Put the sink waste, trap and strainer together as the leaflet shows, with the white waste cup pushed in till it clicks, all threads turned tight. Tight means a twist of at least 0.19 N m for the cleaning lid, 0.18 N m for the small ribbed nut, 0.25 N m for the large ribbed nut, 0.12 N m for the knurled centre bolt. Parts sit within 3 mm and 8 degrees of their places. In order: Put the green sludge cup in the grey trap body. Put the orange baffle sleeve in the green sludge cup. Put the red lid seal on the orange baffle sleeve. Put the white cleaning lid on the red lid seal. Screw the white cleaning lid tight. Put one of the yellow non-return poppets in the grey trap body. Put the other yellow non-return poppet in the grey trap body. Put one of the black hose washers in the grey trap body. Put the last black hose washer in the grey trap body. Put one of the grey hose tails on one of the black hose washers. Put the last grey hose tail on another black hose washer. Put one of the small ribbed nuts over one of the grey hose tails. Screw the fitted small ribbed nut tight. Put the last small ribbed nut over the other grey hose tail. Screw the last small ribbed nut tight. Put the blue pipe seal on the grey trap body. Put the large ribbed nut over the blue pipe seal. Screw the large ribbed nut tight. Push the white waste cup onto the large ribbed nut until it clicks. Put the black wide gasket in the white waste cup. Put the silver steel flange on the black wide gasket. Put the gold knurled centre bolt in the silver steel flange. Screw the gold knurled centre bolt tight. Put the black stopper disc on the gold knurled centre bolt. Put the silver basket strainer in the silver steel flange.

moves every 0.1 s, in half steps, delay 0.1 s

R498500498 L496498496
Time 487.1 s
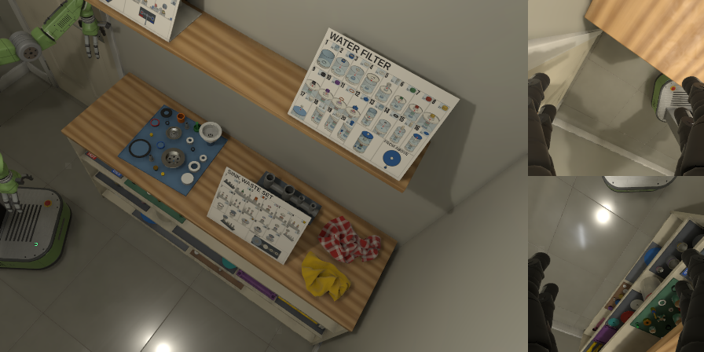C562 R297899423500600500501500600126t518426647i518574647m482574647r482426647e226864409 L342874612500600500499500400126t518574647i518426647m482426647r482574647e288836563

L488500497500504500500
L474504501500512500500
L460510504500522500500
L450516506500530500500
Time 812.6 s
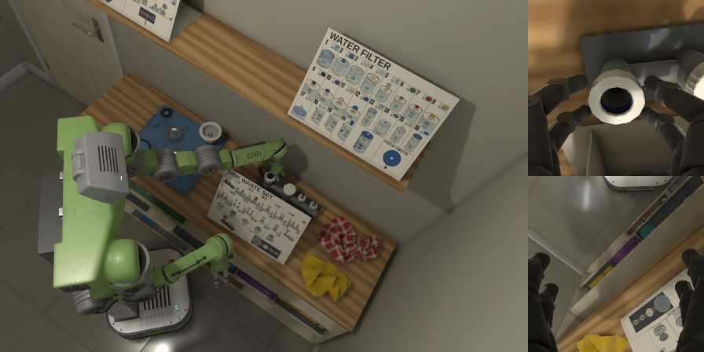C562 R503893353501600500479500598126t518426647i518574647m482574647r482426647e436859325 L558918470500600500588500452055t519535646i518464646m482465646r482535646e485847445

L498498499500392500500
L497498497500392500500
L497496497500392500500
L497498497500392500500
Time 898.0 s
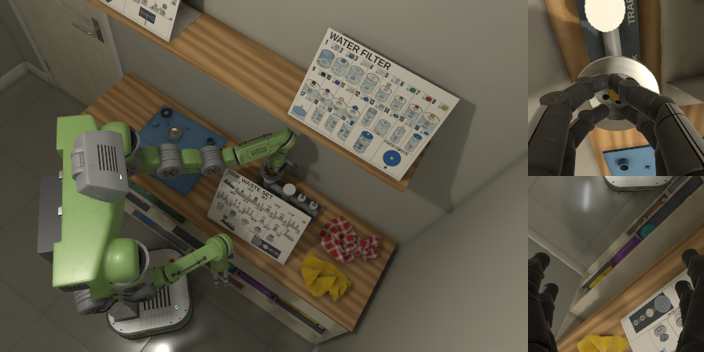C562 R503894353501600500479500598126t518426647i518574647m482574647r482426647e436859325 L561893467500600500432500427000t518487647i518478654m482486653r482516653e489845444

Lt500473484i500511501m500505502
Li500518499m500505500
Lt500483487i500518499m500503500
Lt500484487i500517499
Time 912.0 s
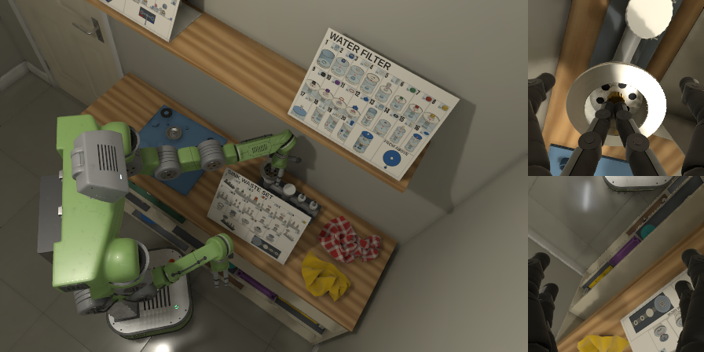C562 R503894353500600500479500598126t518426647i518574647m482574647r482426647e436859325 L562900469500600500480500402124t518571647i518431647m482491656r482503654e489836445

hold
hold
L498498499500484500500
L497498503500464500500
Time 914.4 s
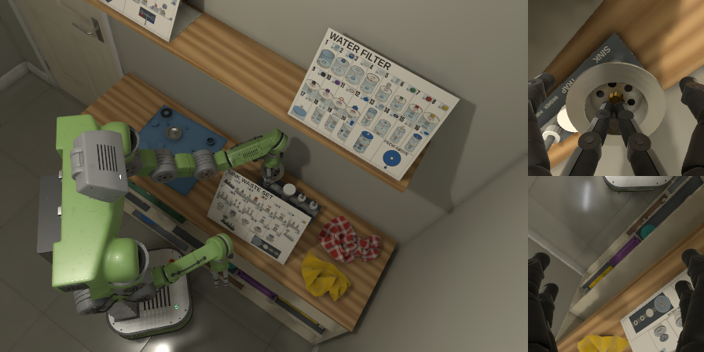C562 R503894353501600500479500598126t518426647i518574647m482574647r482426647e436859325 L553900468500600500457500590124t518571647i518431647m482491656r482505655e482854443

L508498486500392500500
L511498489500392500500
L513498491500392500500
L514498494501392498500
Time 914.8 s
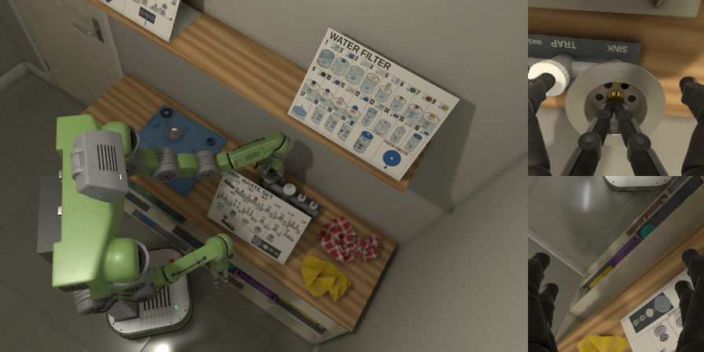C562 R503894353501600500479500598126t518426647i518574647m482574647r482426647e436859325 L556900465499600500405499531124t518571647i518431647m482491656r482505655e484852443

L515498498501390498500
L514498502501392498500
L511496505501404498500
L507498506501422498500
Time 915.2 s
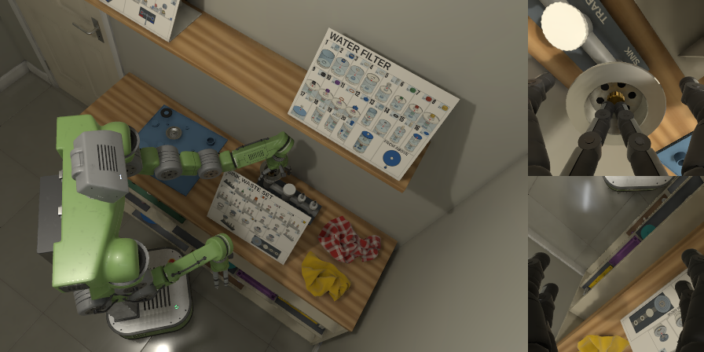C562 R503894353501600500479500598126t518426647i518574647m482574647r482426647e436859325 L560900465500600500407500464124t518571647i518431647m482491656r482505655e486850443

L505498505501444498500
L501500502500464500500
L500508500500484500500
L498516499
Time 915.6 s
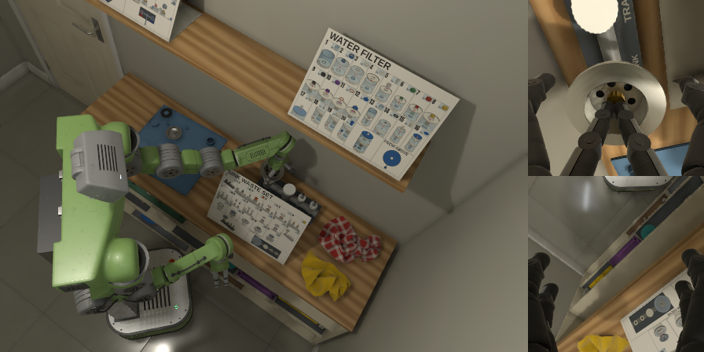C562 R503894353501600500479500598126t518426647i518574647m482574647r482426647e436859325 L561901466499600500427500432124t518571647i518431647m482491656r482505655e488847444

L496512499501500498500
hold
hold
hold
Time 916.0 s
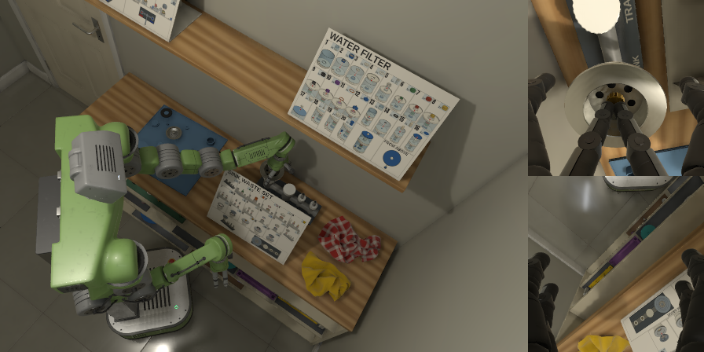C562 R502894353501600500479500598126t518426647i518574647m482574647r482426647e436859325 L561901466500600501427501432124t518571647i518431647m482491656r482505655e488847444

L494512498498516499500
L493512496498536499500
L489512495500558500500
L486512492500574500500
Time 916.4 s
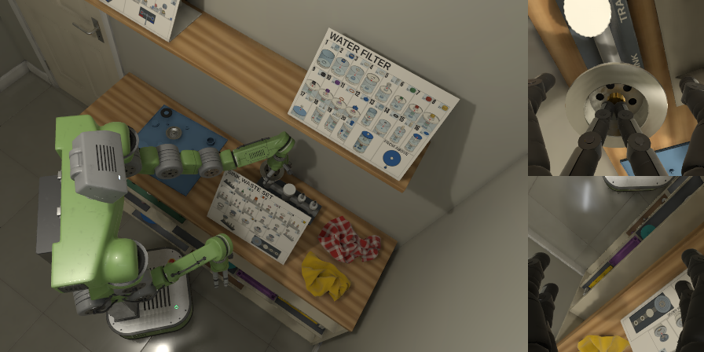C562 R503894353501600500479500598126t518426647i518574647m482574647r482426647e436859325 L561901466500600500416501445124t518571647i518431647m482491656r482505655e487848443

L483512493499590502500
L480512497498604501500
L477512500498610501500
L476512504498612501500
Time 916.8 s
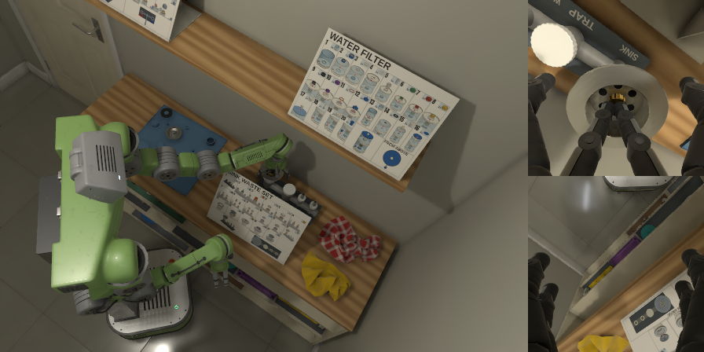C562 R503894353501600500479500598126t518426647i518574647m482574647r482426647e436859325 L557901465500600500402500519124t518571647i518431647m482492656r482505655e484852442

L479512509499612502500
L482512512499610502500
L486512515499610502500
L487512517498610501500
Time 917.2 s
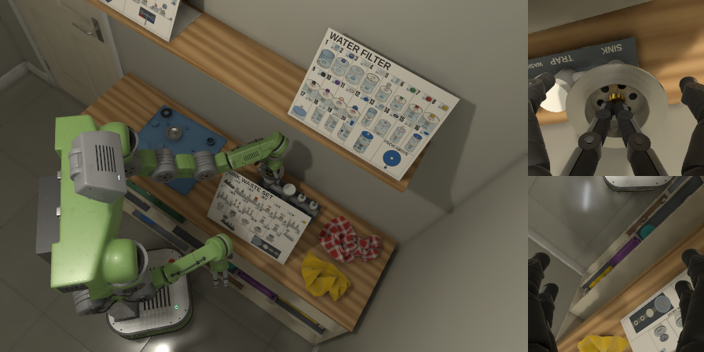C562 R502894353501600500479500598126t518426647i518574647m482574647r482426647e436859325 L554901467500600501446500584124t518571647i518431647m482491656r482505655e482854443

L491512518498612501500
L495512519499612502500
L499512518499610502500e502494509
L504512516499610502500e506492510
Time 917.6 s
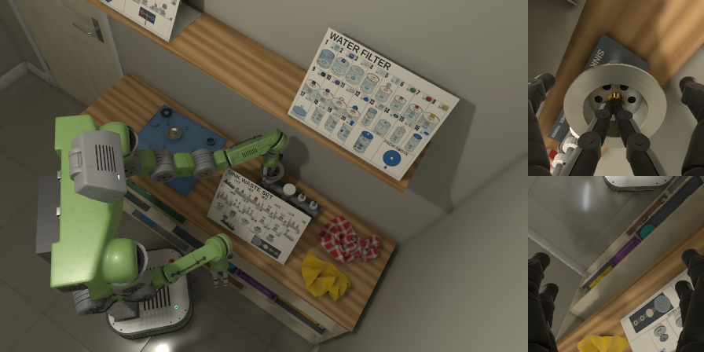C562 R502894353501600500479500598126t518426647i518574647m482574647r482426647e436859325 L553901470501600500513500599124t518571647i518431647m482491656r482504655e481853445

L506512514499612502500e508486508
L509512511499612502500e509482507
L512512508501610502500e511482505
L513512506501610502500
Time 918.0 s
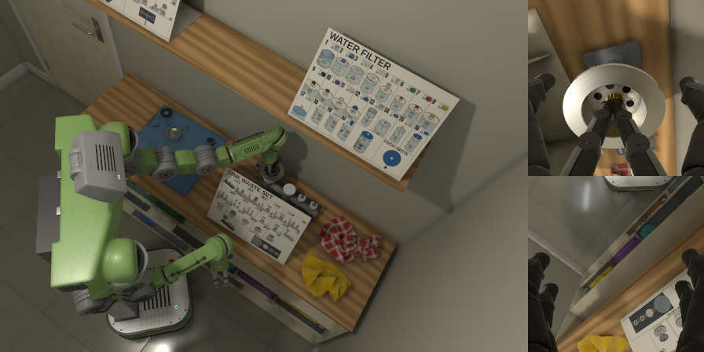C562 R503894353501600500479500598126t518426647i518574647m482574647r482426647e436859325 L556901474500600500586500551124t518571647i518431647m482490656r482503654e484848447

L512512501499610502500m500504499r500502500
L513512497499612502500
L514512495502610501500
L513510491500610500500
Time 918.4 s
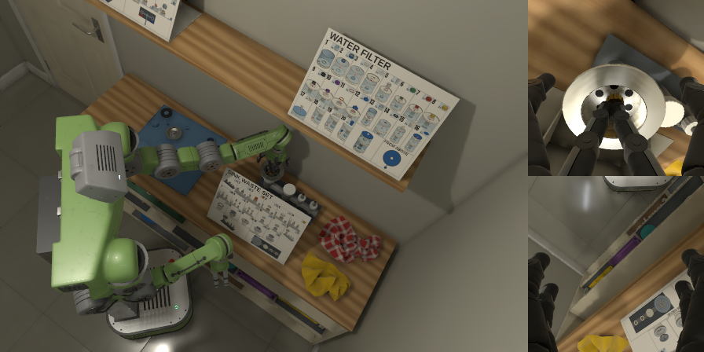C562 R503894353501600500479500598126t518426647i518574647m482574647r482426647e436859325 L559901474500600500596500474124t518571647i518431647m482489656r482502654e487842448

L511510489500610500500r500497499
L510510486500612500500
L507510483500612500500
L505510483501610498500
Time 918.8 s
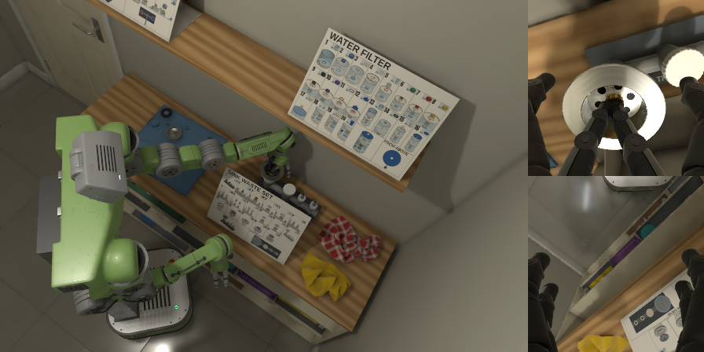C562 R503894353501600500479500598126t518426647i518574647m482574647r482426647e436859325 L562901472499600500548500412124t518571647i518431647m482489656r482501654e490837447

L498510483501610498500
L494508484500604500500
L494500490500566500500
L495492495500526500500
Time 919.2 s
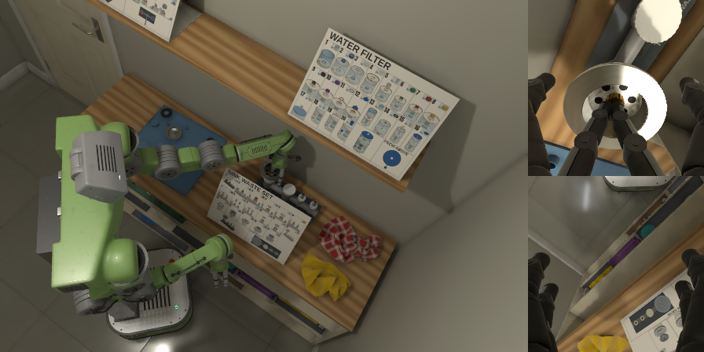C562 R503894353501600500479500598126t518426647i518574647m482574647r482426647e436859325 L562901469500600500483500401124t518571647i518431647m482489656r482501654e489837445

L496490499
Lr500499500
Lr500499500
hold
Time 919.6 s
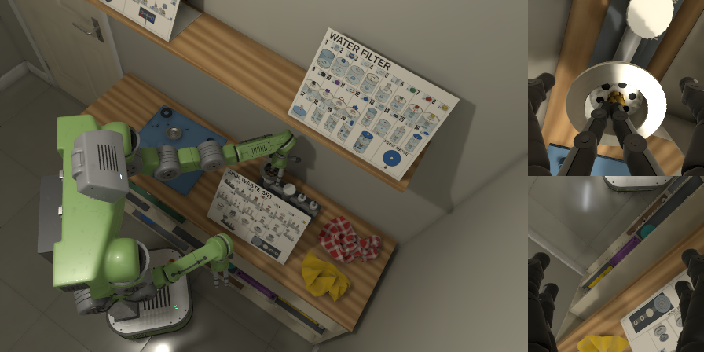C562 R503894353501600500479500598126t518426647i518574647m482574647r482426647e436859325 L562900469500600500481500402124t518571647i518431647m482488656r482501654e488837445

L497498497500498500500
L498498499500484500500
L499500504500466500500
L500498508501446498500
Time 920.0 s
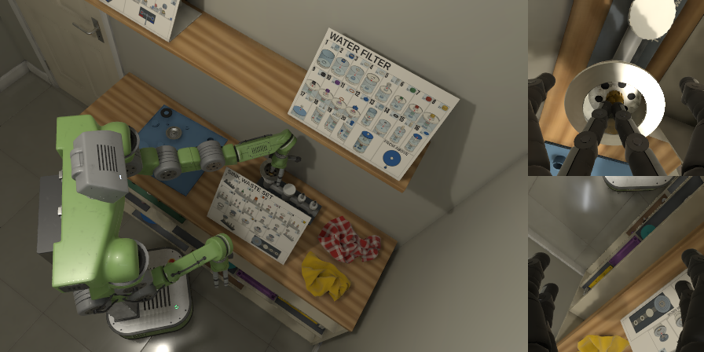C562 R503894353501600500479500598126t518426647i518574647m482574647r482426647e436859325 L562900469500600500489500401124t518571647i518431647m482489656r482502654e489837445

L499496512501428498500
L494498515500410500500
L490498514500398500500
L488498513501392498500
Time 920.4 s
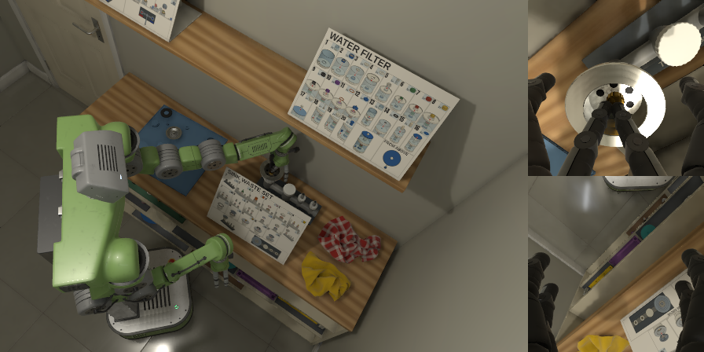C562 R503894353501600500479500598126t518426647i518574647m482574647r482426647e436859325 L562900472500600500554500416124t518571647i518431647m482489656r482502654e489838447

L483498510501390498500
L481498507500390500500
L480498505500392500500
L479498502500392500500
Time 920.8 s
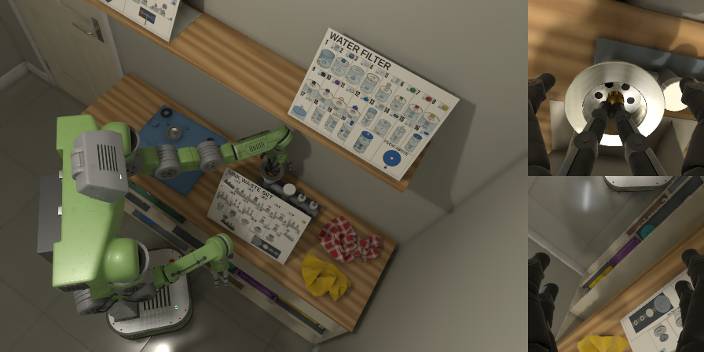C562 R503894353501600500479500598126t518426647i518574647m482574647r482426647e436859325 L559900474500600500598500481124t518571647i518431647m482489656r482502654e486843447

L478500498500392500500
L481500495500390500500
L482498491499390502500
L483498487499392502500
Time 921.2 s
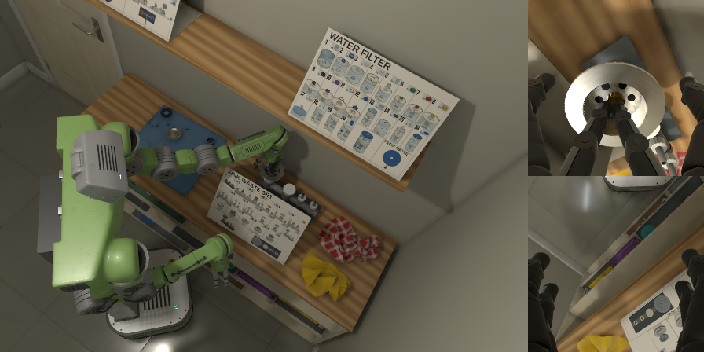C562 R503894353501600500479500598126t518426647i518574647m482574647r482426647e436859325 L555900474500600500582500558124t518571647i518431647m482489656r482502654e483849447

L486498484500392500500
L488500482500392500500
L493498481500392500500
L497498481500392500500
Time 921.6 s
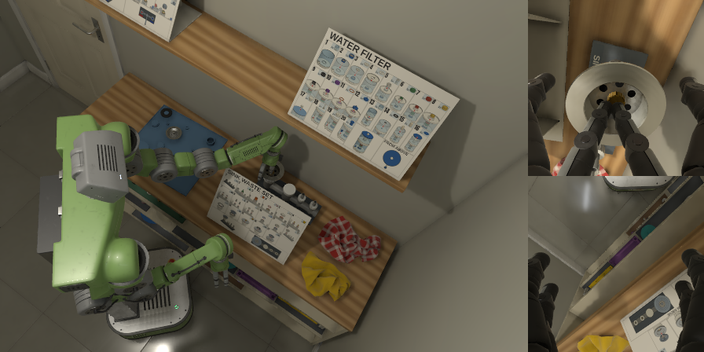C562 R503894353501600500479500598126t518426647i518574647m482574647r482426647e436859325 L553900470500600500515500599124t518571647i518431647m482489656r482502654e481853445

L499498479500392500500
L503498482498390499500
L506498485498390499500
L508498486500390500500
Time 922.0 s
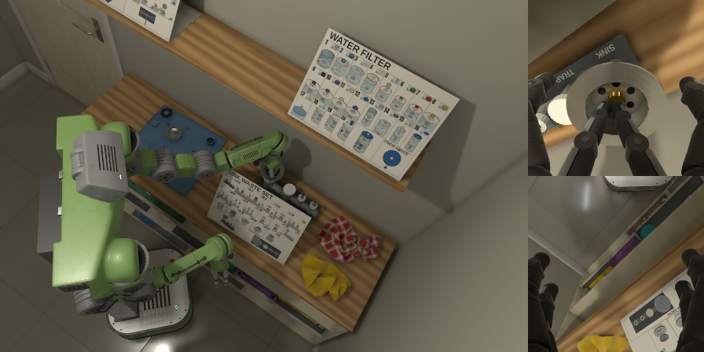C562 R503894353501600500479500598126t518426647i518574647m482574647r482426647e436859325 L554900467500600500439500579124t518571647i518431647m482489656r482502654e482854443

L512498487500390500500
L513498491500392500500
L514498494500392500500
L515498498501390498500
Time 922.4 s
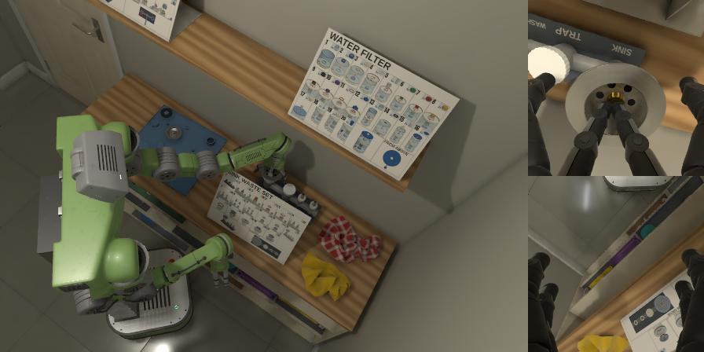C562 R503894353501600500479500598126t518426647i518574647m482574647r482426647e436859325 L557900465499600500401499511124t518571647i518431647m482489656r482502654e485852443

L514498504501392498500
L511496505501406498500
L507498506501422498500
L505498505501444498500
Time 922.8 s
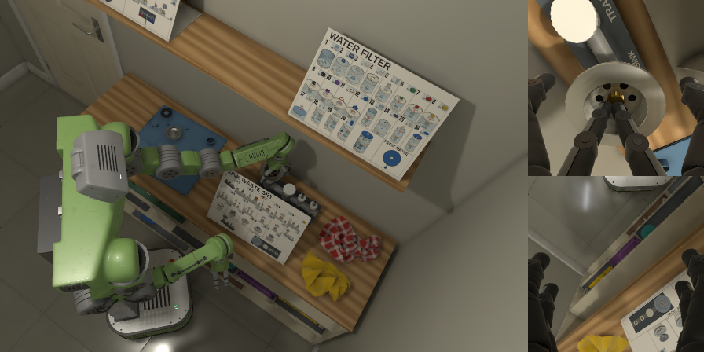C562 R503894353501600500479500598126t518426647i518574647m482574647r482426647e436859325 L560900466500600500417500444124t518571647i518431647m482489656r482502654e487848443

L501500504500464500500
L500508500500482500500
L499516498
hold
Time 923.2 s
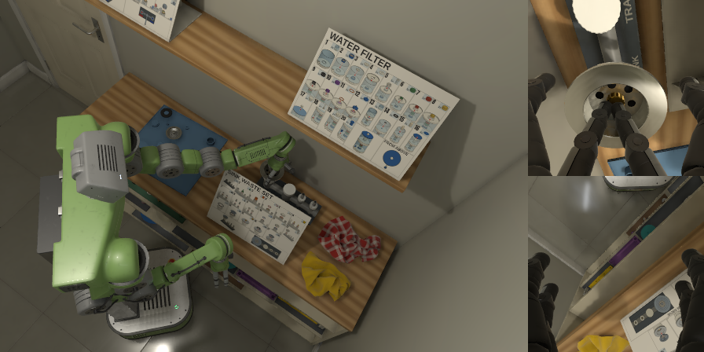C562 R503894353501600500479500598126t518426647i518574647m482574647r482426647e436859325 L561901467500600500428500431124t518571647i518431647m482490656r482503654e488847444

hold
L496510499
hold
L496510499498504499500
L495510496498518499500
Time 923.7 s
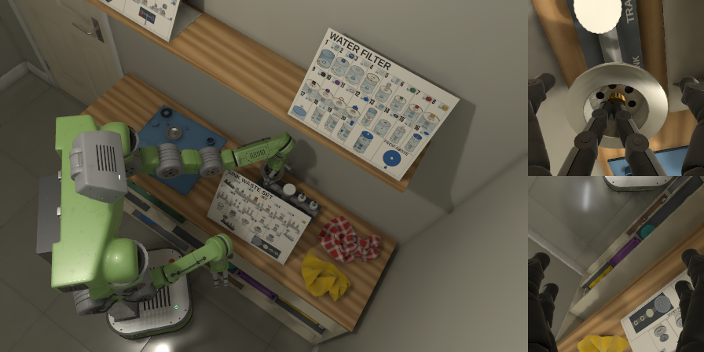C562 R503894353501600500479500598126t518426647i518574647m482574647r482426647e436859325 L561901466500600501428500431124t518571647i518431647m482489656r482502654e488847444

L491510495498534499500
L489510493500556500500
L486510492500574500500
L483512493498592501500
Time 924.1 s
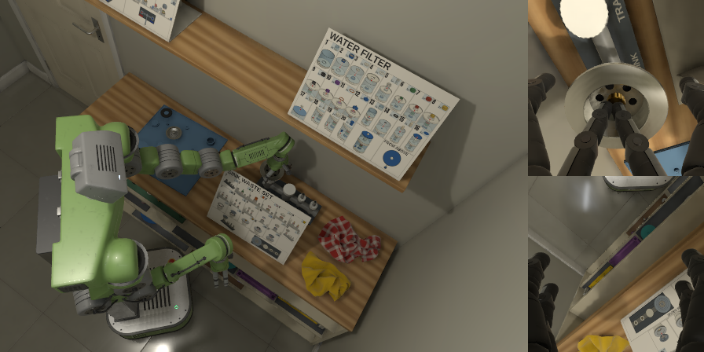C562 R503894353501600500479500598126t518426647i518574647m482574647r482426647e436859325 L560901466501600501410501456124t518571647i518431647m482490656r482502654e486850443

L479510494498604501500
L478510498499606502500
L485510500499570502500
hold
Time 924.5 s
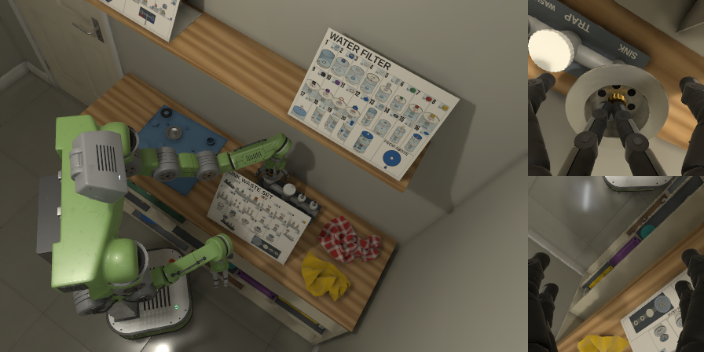C562 R503894353501600500479500598126t518426647i518574647m482574647r482426647e436859325 L557901465501600501403500524124t518571647i518431647m482489656r482502654e484853442

L494510500
hold
hold
L500500500500500500500
hold
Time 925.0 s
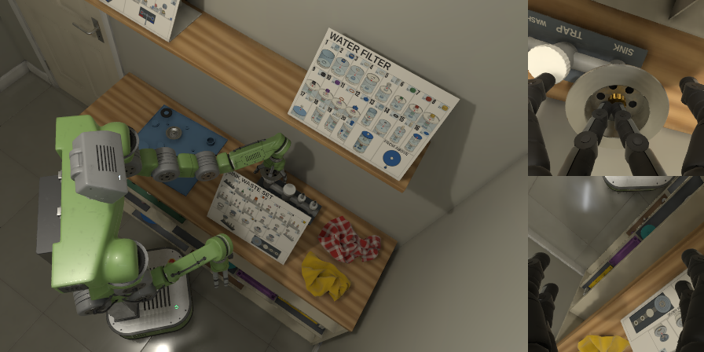C562 R503894353501600500479500598126t518426647i518574647m482574647r482426647e436859325 L557901465500600501404500528124t518571647i518431647m482489656r482502654e484853442

L498500501
hold
hold
L496500501498486499500
